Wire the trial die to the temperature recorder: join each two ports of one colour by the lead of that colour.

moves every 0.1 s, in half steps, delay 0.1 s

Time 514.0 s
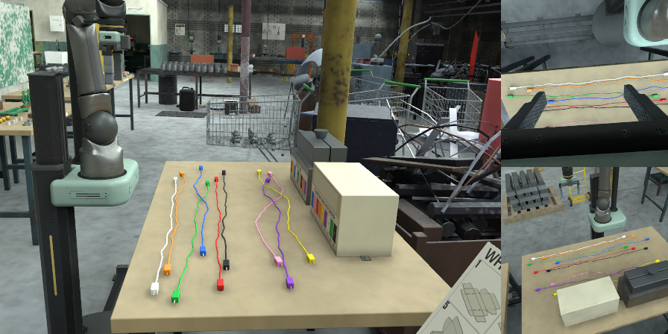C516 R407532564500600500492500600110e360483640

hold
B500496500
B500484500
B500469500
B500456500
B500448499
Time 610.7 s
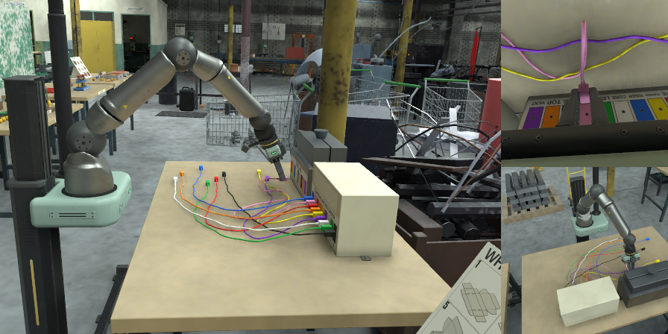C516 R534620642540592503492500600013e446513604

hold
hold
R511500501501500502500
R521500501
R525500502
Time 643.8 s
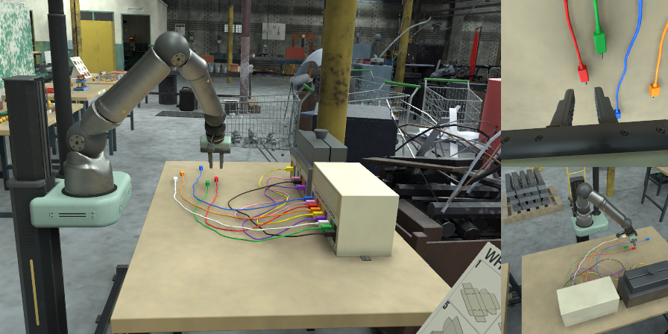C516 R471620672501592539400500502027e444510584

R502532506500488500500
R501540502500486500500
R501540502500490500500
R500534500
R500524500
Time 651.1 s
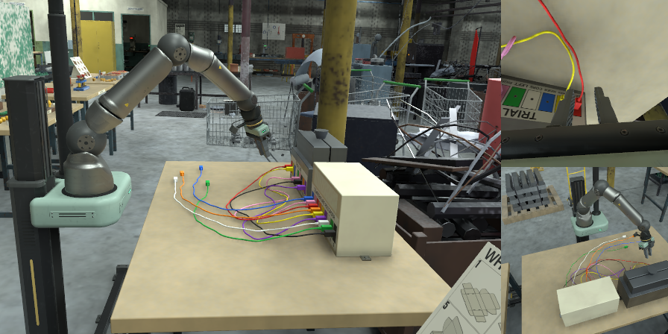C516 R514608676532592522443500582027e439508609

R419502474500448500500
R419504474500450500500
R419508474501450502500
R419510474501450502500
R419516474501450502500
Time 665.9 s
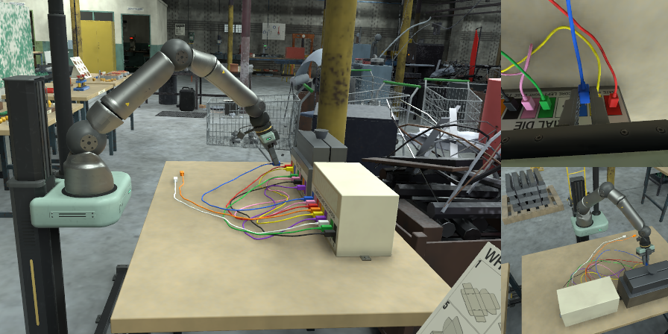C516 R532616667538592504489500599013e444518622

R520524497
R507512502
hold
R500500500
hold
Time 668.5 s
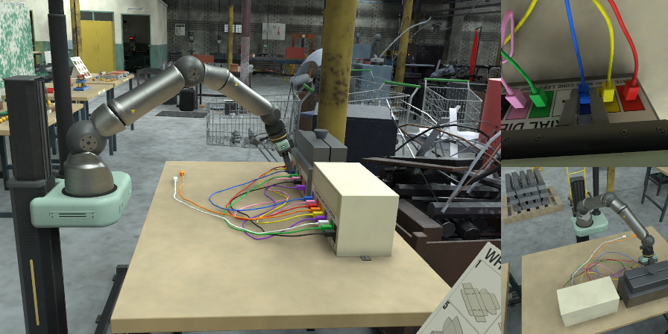C516 R543620667538592503492500600024e450526623

R500498500
R500498500
R498488499
R490474501500500500505
R469456502500494500500
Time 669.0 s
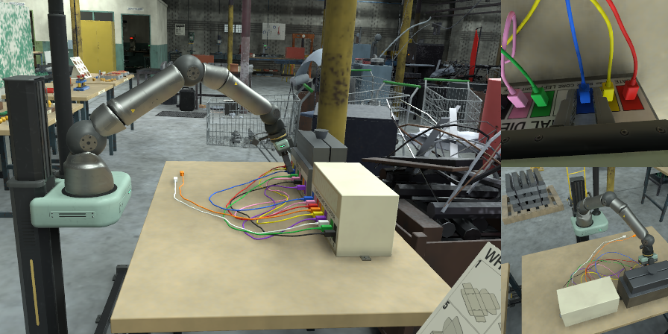C516 R542618667538593503492500600022e449524623

R448448506500486500500
R423460512500472500500
R406480519498458501500
R400490521498452501500
R398494521501450502500
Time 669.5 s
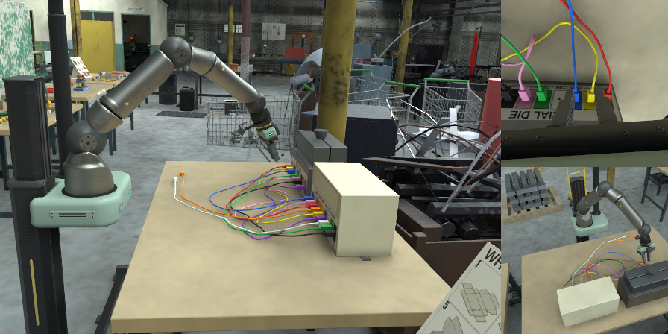C516 R523609670536592512467501594027e437508615

R398496523501450502500
R398498523500450500500
R398500523500450500500
R398502523501450502500
R398504523501450502500
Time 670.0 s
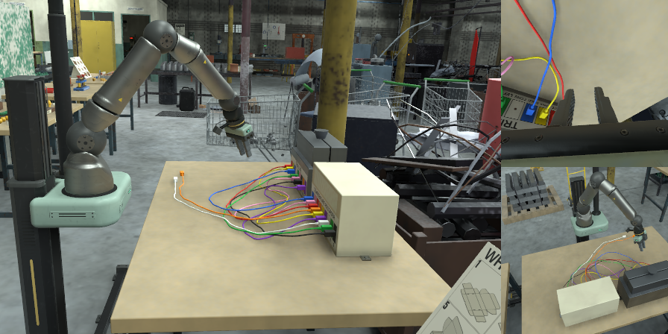C516 R494608676527592528427501568027e429499606

R398504523501450502500
R398506523502450501500
R400510522502450499500e507500471
R400514522500450500500e513506478
R400518522501450502500e515510488
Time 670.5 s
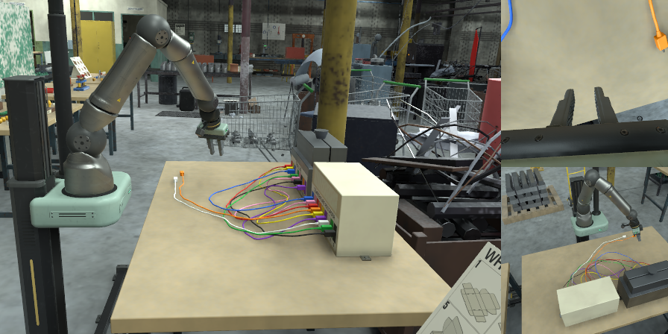C516 R466610683511592537403501526027e429498599

R404526521501452502500e520514499
R410532520501456502500
R422534517501466502500
R433530514500478500500
R453520509500490500500
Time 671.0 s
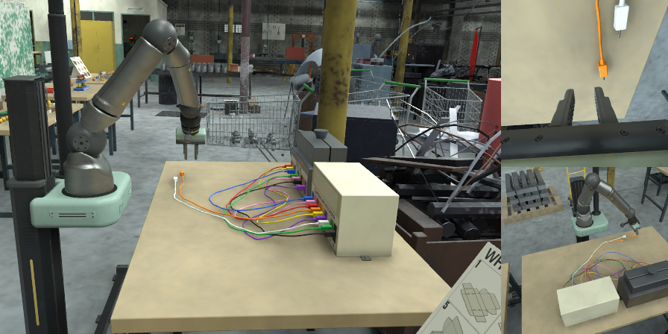C516 R441618688495592539401500486027e433501602

R471512506
R488506501
hold
hold
hold
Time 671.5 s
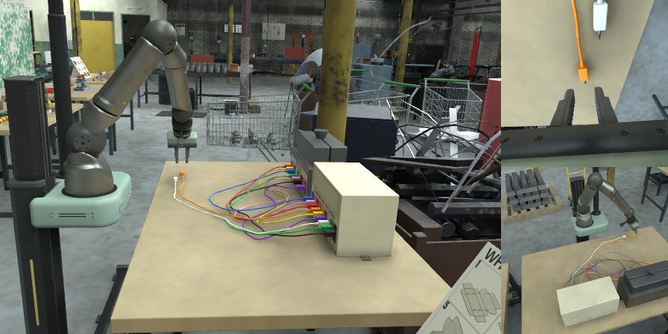C516 R436620689494592538401500484027e432501604

R501508502500498500500
R501518502
R501532502500496500500
R500542500500494500500
R500540500
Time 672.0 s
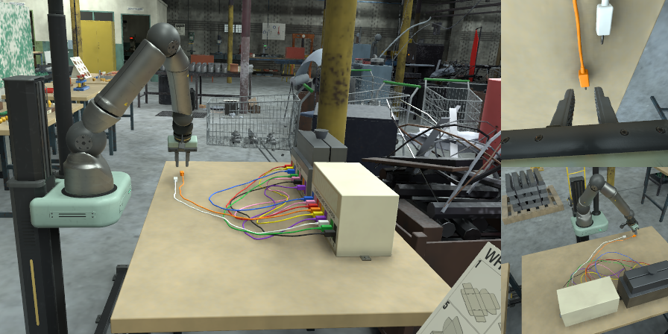C516 R436627689492592538402500481027e435504608

R500532500
R500522500
R500514500
hold
hold
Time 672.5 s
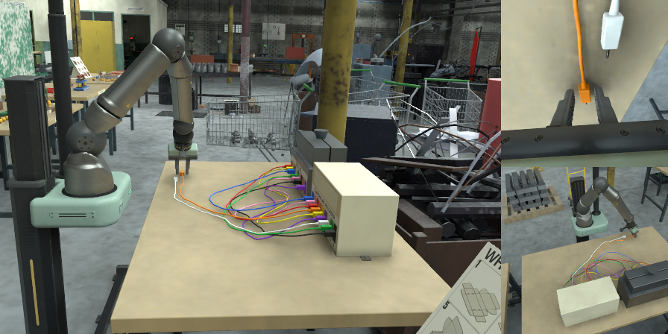C516 R436632690492592538402500480027e437507612

R499500498500500500472
hold
hold
hold
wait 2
R506488498
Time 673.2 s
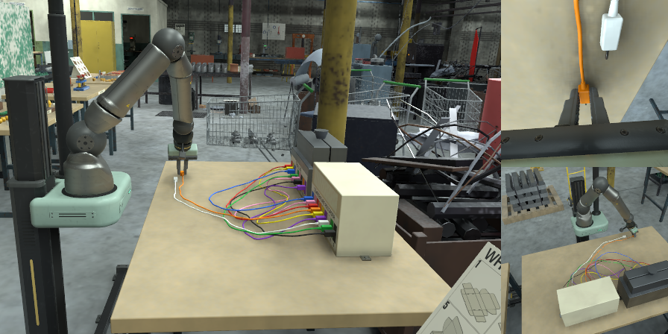C516 R436632689492592538402500480013e437506612

R511472495
R518448489500506500500
R528432482500514500500
R553438465500526500500
R576456451500538500500
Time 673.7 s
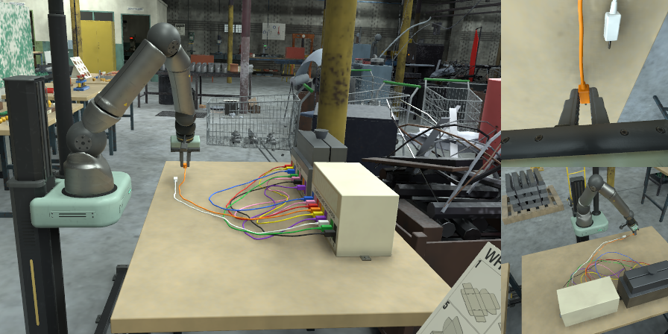C516 R442620686496592539401500488013e432500600

R588472443500546500500
R592480440500548500500
R594486440500546500500
R591490438500546500500
R592492440500548500500
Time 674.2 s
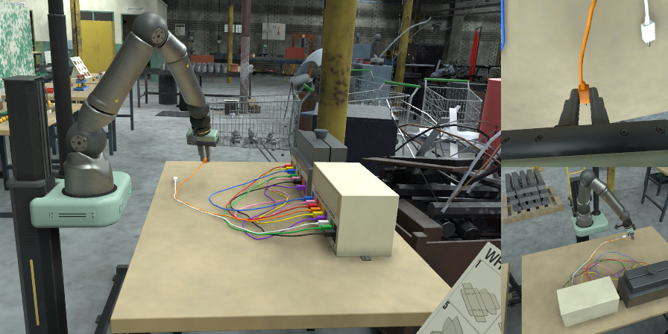C516 R466613670512592537405500531013e426496592

R594494440499548498500
R594496440499546498500
R591496438500546500500
R593496438498548501500
R594498440498548499500
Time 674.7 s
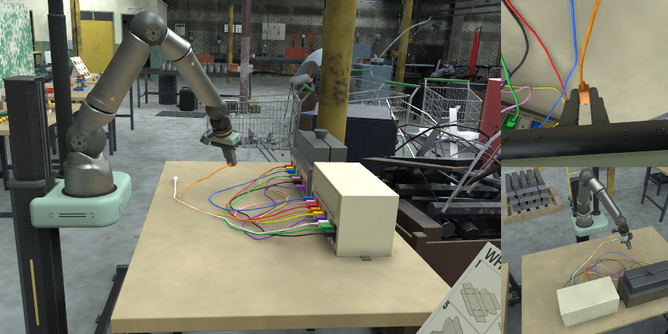C516 R492612652527592528429499570013e426496593

R592500442499548498500
R594500440500546500500
R594502440500546500500
R594504440499546498500
R593506444499544498500
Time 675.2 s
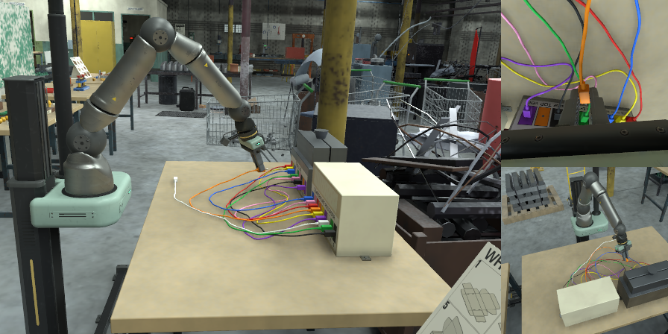C516 R518612635536592513467499594013e434502599

R587512448500538500500e547538512
R571524464500526500500e547540506
R553534480499512498500
R531532494499504498500
R516524500
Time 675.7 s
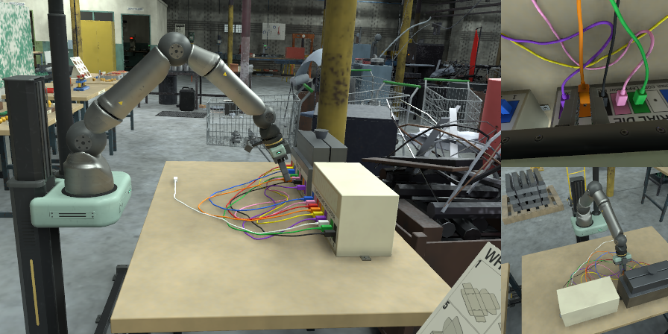C516 R538618625539592503492500600013e445512601

R506512500
hold
hold
hold
R507500502499500502500
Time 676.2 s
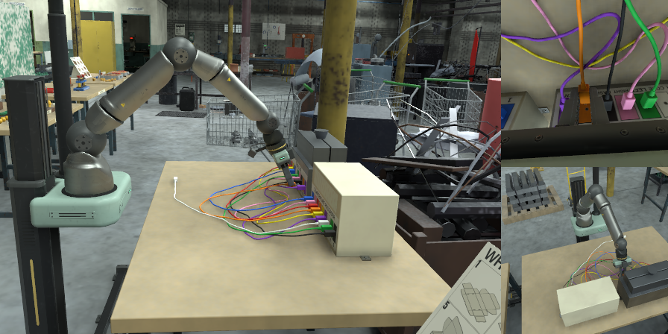C516 R539620625539592503492500600013e446513601

R516500504
R518502504
R515500500
R515498500
R515500502
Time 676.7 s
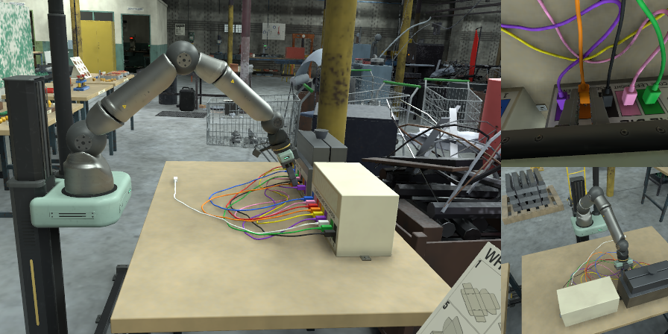C516 R543620626538593503492500600013e449516601

R517500502
R519500503
R521500503
R523500502
R519500503501500498500
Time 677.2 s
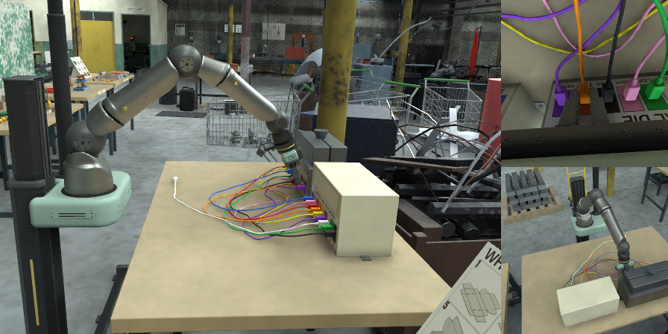C516 R546620626536593502492500600013e451519601

hold
hold
R507500502
R500500500
R498500501
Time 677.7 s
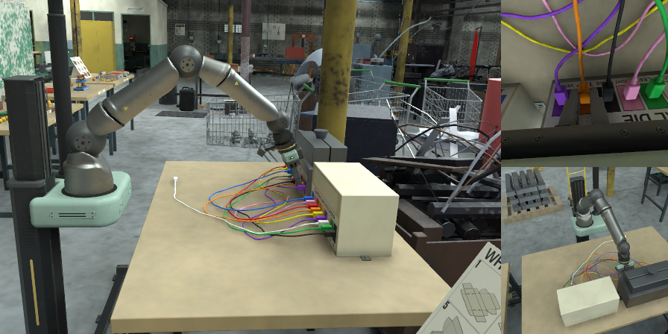C516 R546620626537593503492500600013e451518601

hold
hold
R498500501500500500510
R498500501500500500509
hold
hold
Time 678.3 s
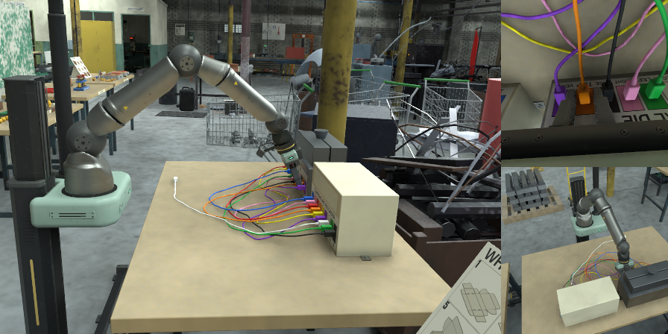C516 R546620626538592503492500600022e451518601

R498492501
R494480500
R480464501500496500505
R456450508500490500500
R430452519500480500500
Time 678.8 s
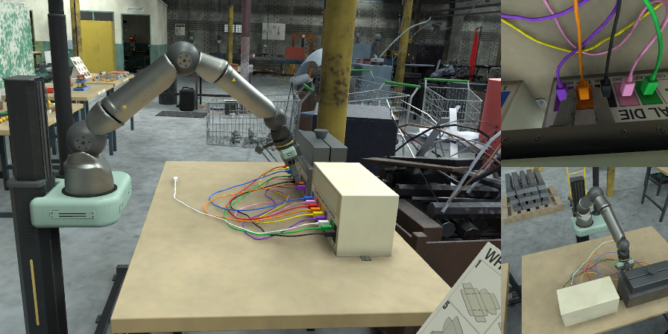C516 R543615626538592504490500599028e445511600

R407470531500466500500
R394486537500454500500
R392492539500450500500
R393496541500450500500
R393498541501452502500
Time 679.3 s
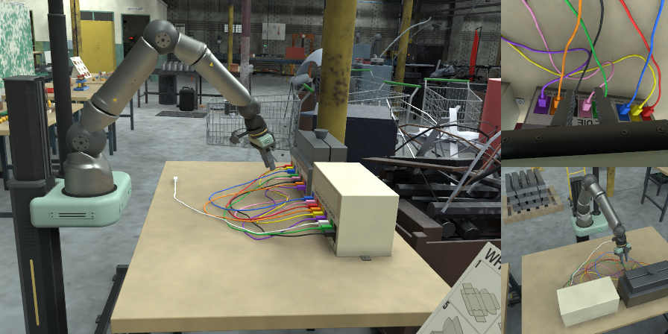C516 R516608636535592517454500589027e430498592

R391500542501450502500
R392500543500450500500
R392502543501450502500
R393504543501450502500
R393506541501450502500
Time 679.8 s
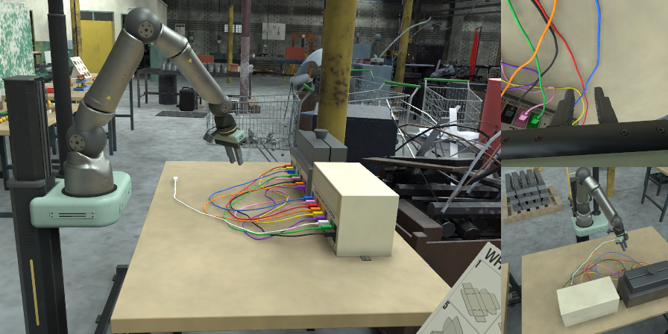C516 R485608647522592531418500558027e421493585

R391506542501450502500
R393510541502450501500e500504477
R393514541502450501500e509508481
R395520541500452500500e517510495
R399530539500452500500e527514509
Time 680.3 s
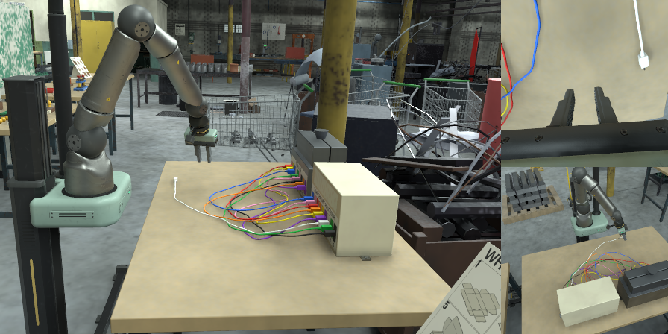C516 R455611659506592538401500513027e420493581

R410536534501460502500
R423534529501474502500
R442526522501486502500
R462518512
R481510505
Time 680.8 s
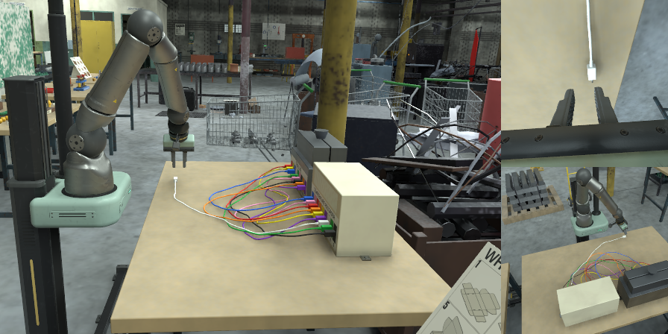C516 R434619667494592538401500486027e425495589

hold
hold
hold
R500500500
R500504500
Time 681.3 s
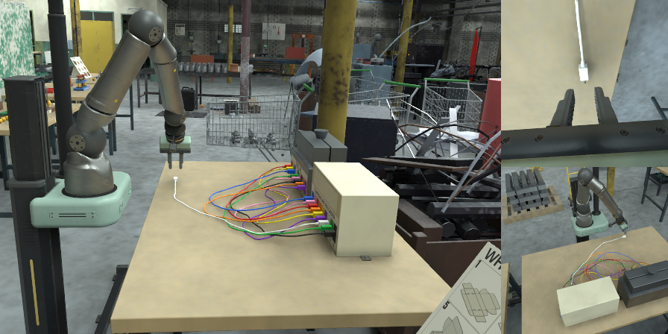C516 R433620667494592538401500487027e425495590

R500512500
R501524502
R501538502500502500500
R500542500
R500536500
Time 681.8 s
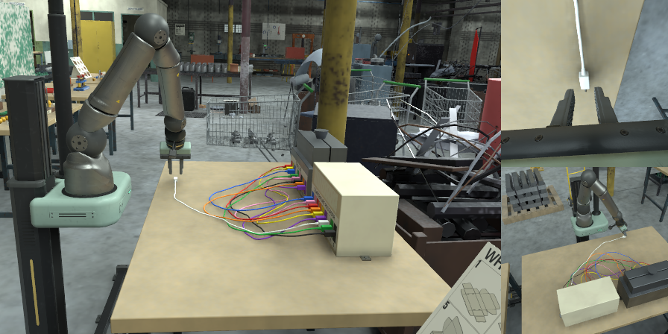C516 R433628667494592539401499487027e429498596

R500526500
R500518500
R499510498
hold
hold
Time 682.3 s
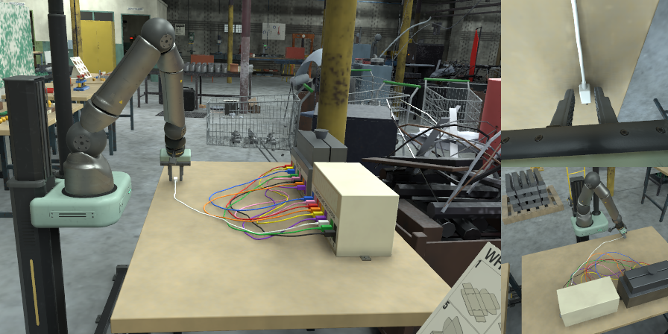C516 R433632667495592539401499488027e431500600

R500500500499500498472
hold
hold
R500500500
hold
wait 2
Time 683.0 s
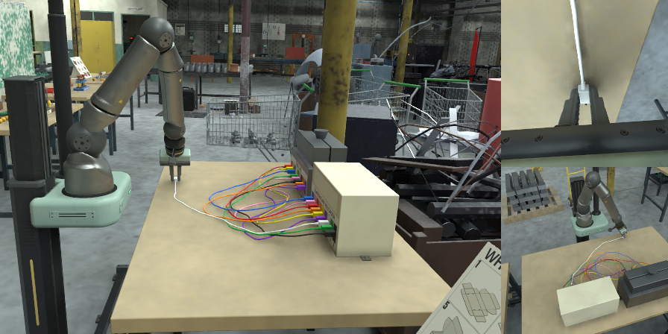C516 R433632667495592538401500488013e430499601

R504488501
R510470499500502500500
R518446497500508500500
R531430498501516502500
R559438495502530501500
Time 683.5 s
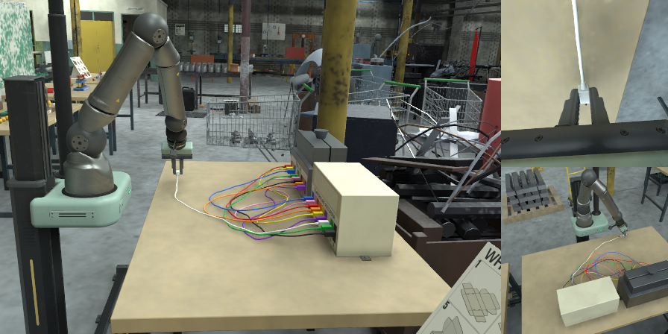C516 R437621667498592539400500494013e425495592

R587456491500544500500
R599470492500548500500
R604480493500550500500
R605486491499550498500
R605490491499550498500
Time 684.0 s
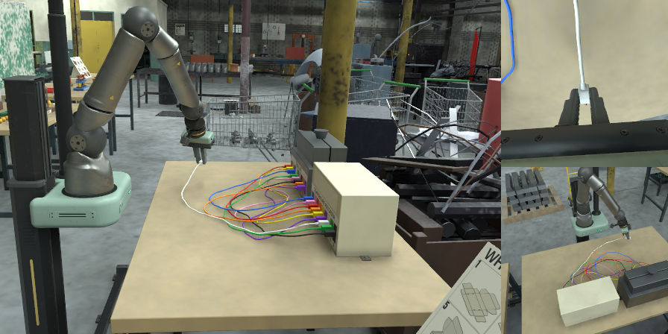C516 R464613664514592536408500538013e420493593

R605492489500550500500
R605494489500550500500
R605496491499550498500
R605498491499548498500
R605500491498548499500
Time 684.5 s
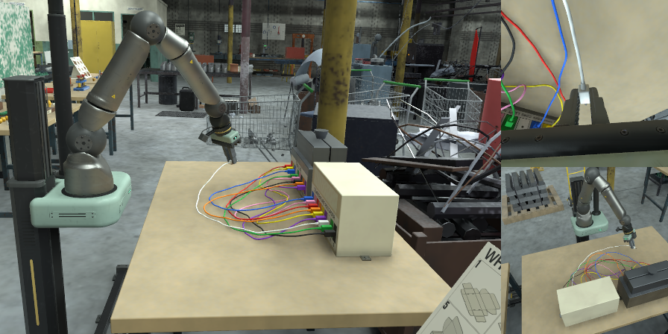C516 R493612662529592525436499577013e425496604

R605500491498550499500
R603502491500550500500
R605504491500548500500
R603506491499546498500
R597512493499542498500
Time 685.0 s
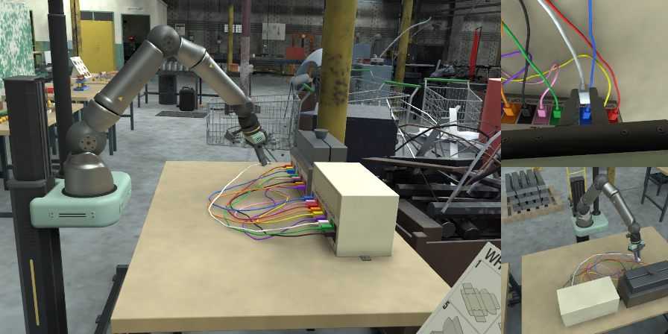C516 R522612659537592509477500597013e435507618

R579524495499530498500
R558536499500516500500
R533534499
R516524500
R506510500
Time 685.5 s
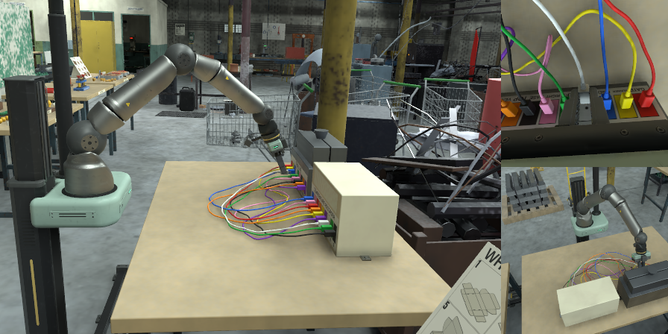C516 R536620658538592503492500600013e444518623

hold
R500502500
hold
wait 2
R506500500
R515500502501500502500
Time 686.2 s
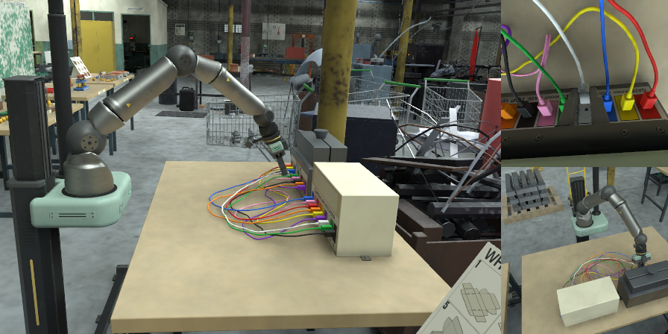C516 R537620658538592503492500600013e445519623

R517500502
R515500502501500502500
R515500502
R517502502
R517500502
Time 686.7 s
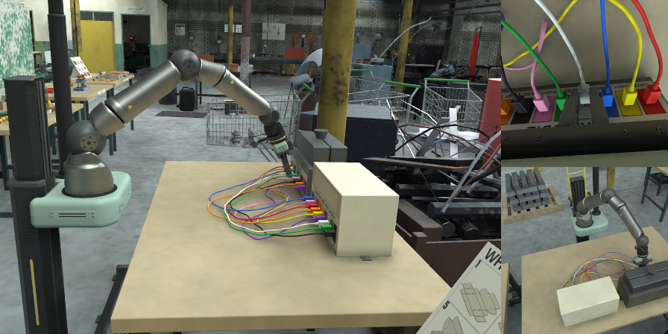C516 R541620659536593503492500600013e448523623

R519500503
R521500503499500498500
R523500502
hold
hold
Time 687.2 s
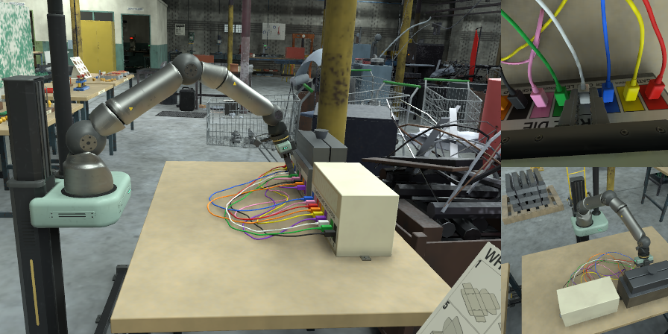C516 R543620659535594502493501600013e450525623

hold
R507500502
R498500501
R496500501
hold
hold
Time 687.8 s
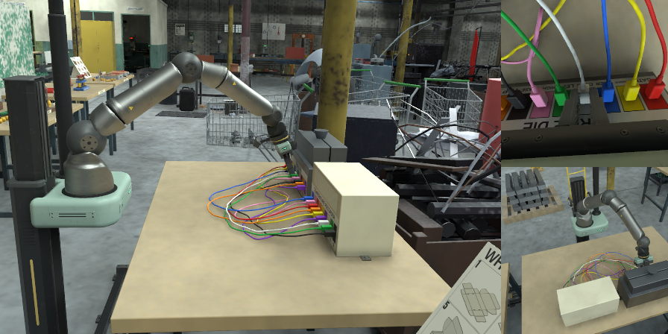C516 R543620659537593503492500600013e449524623

R496500499501500502510
R496500499501500502509
hold
hold
R500494500
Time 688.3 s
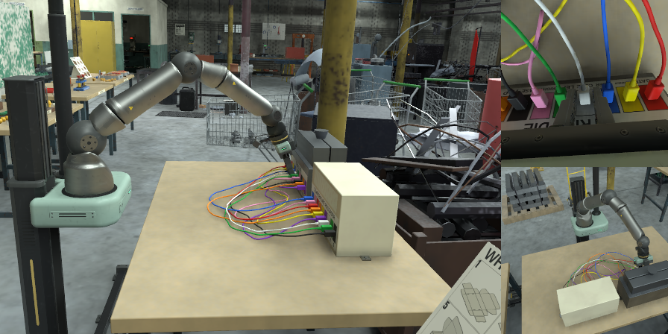C516 R543620659537593503492500600022e449524623

R498482501
R494460500500500500522
R489436499
R481414499
R470400498
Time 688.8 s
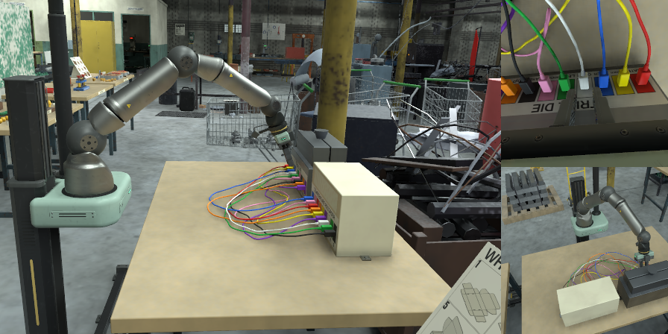C516 R540606658537593503492500600022e443517621

R449412497
R422446494
R411476493
R419490493
R443500495
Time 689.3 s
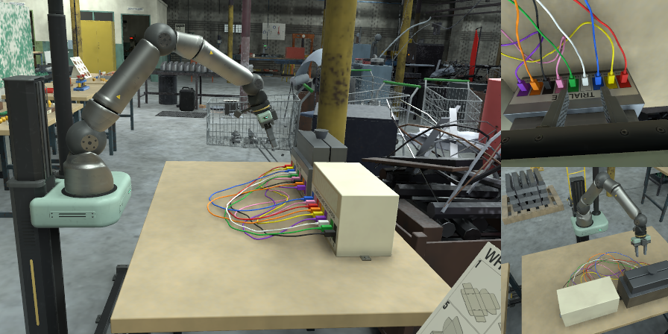C516 R521593657537593503492500600044e426501617

R464502497
R479502499
hold
hold
hold
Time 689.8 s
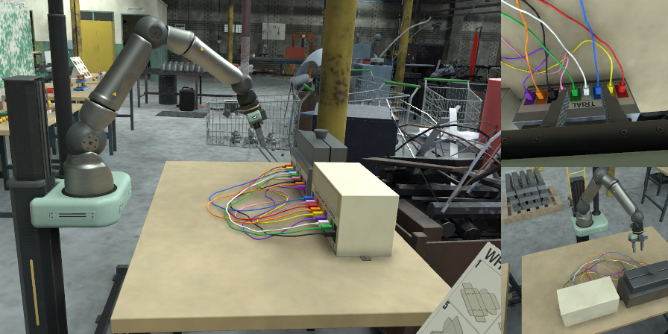C516 R515593657537593503492500600044e423498616

hold
hold
hold
hold
hold
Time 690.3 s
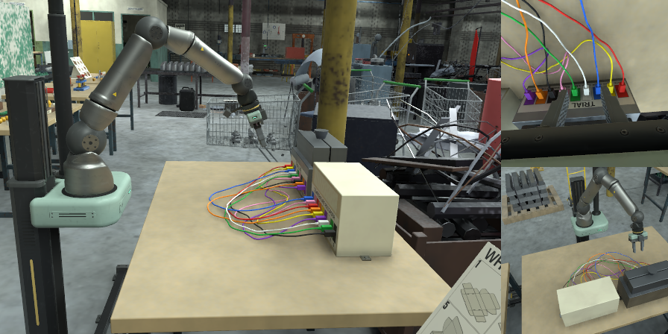C516 R516593657536593503492500600044e423498616

hold
hold
hold
hold
hold
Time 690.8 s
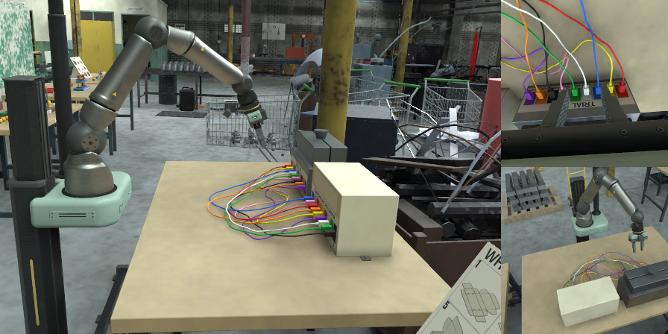C516 R516593657536593503492500600044e423498616

done
